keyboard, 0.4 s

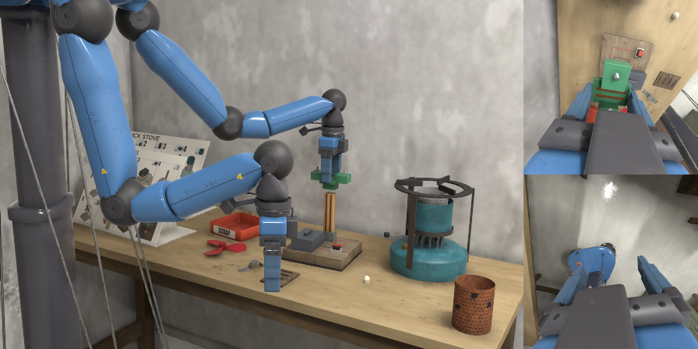R 23 456 1068, 0 100 0, -4 0 -100, 94. L 209 428 1740, 0 100 0, -47 0 -88, 64. Base. Camera 666, 0 24 97, 100 0 0

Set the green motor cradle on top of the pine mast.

L> f13 s2 i1 x8
